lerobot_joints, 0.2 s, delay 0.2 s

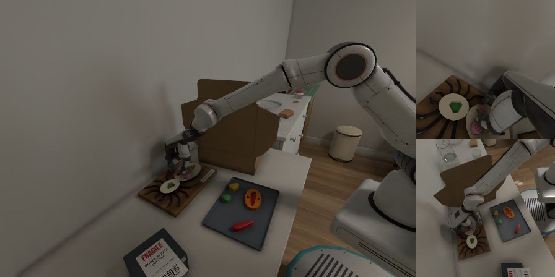R joints -31 40 79 -6 27 7, 703 433 59, -7 15 -99, 94 34 -2, 16, tips 22 40 176, 22 93 178, 9 62 96, -14 58 85, -30 56 77. Torso joints 429. Camera 86 725 549, 71 -53 -46, -61 -79 -3
{"j1.pos": -31.3, "j2.pos": 40.1, "j3.pos": 79.4, "j4.pos": -5.6, "j5.pos": 27.2, "j6.pos": 7.0, "grip.pos": 12, "thumb_x.pos": 21.7, "thumb_y.pos": 39.9, "thumb_z.pos": 176.4, "index_x.pos": 21.9, "index_y.pos": 92.7, "index_z.pos": 178.4, "middle_x.pos": 9.3, "middle_y.pos": 62.2, "middle_z.pos": 96.0, "ring_x.pos": -13.7, "ring_y.pos": 58.0, "ring_z.pos": 85.0, "little_x.pos": -30.3, "little_y.pos": 55.8, "little_z.pos": 77.5, "t1.pos": 429.2}

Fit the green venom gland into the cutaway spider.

{"j1.pos": -31.3, "j2.pos": 39.8, "j3.pos": 79.3, "j4.pos": -5.7, "j5.pos": 27.7, "j6.pos": 6.8, "grip.pos": 12, "thumb_x.pos": 21.8, "thumb_y.pos": 39.9, "thumb_z.pos": 176.3, "index_x.pos": 21.6, "index_y.pos": 92.9, "index_z.pos": 178.3, "middle_x.pos": 8.3, "middle_y.pos": 62.2, "middle_z.pos": 103.9, "ring_x.pos": -14.6, "ring_y.pos": 57.1, "ring_z.pos": 93.1, "little_x.pos": -29.7, "little_y.pos": 55.0, "little_z.pos": 83.8, "t1.pos": 429.3}
